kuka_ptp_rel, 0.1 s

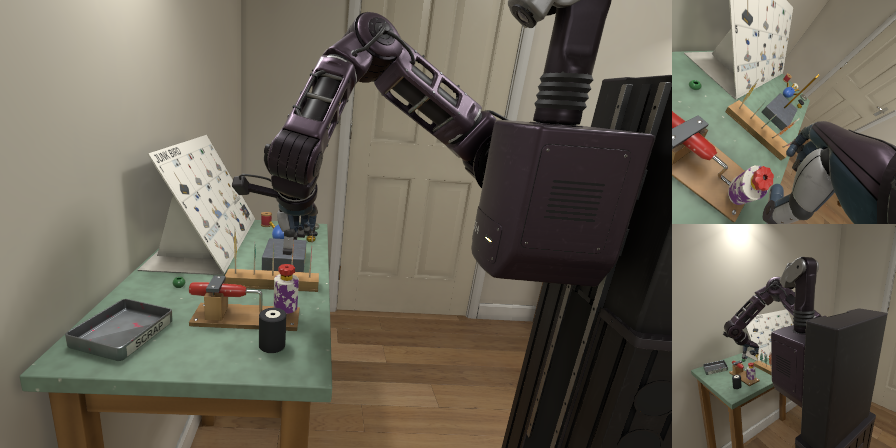R joints 127 -3 -135 101 117 -81 162, 438 -39 142, 0 0 -100, 8 -100 0, 24, tips 13 14 90, 13 65 92, 5 37 62, -8 34 56, -18 32 50. Torso joints 606. Base. Camera 338 602 400, 3 -95 -30, -100 -5 7

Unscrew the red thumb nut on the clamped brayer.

PTP_REL {A1 -0.11, A2 0.02, A3 -0.08, A4 0.16, A5 -0.40, A6 0.25, A7 -0.19}
GRIP(24.1)
